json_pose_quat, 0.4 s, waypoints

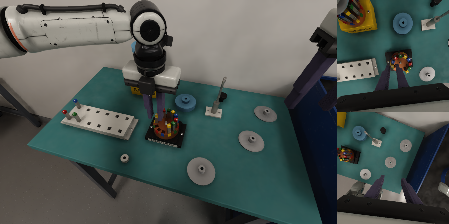R 404 -269 228, 0 0 -100, 0 -100 0, 60. L 455 70 95, 0 0 -100, -20 -98 0, 21. Base. Head 5 49. Camera 148 6 462, 66 5 -75, 8 -100 0
{"right": {"position": [0.404, -0.269, 0.228], "rotation": [0.002, 1.000, 0.000, -0.002], "gripper": 0.060}, "left": {"position": [0.455, 0.070, 0.095], "rotation": [0.001, -0.995, 0.099, -0.002], "gripper": 0.021}, "base": [0.000, 0.000, 0.000], "head": [0.081, 0.849]}

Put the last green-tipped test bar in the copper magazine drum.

{"left": {"position": [0.458, 0.142, 0.126], "rotation": [-0.003, -0.994, -0.108, 0.001]}}
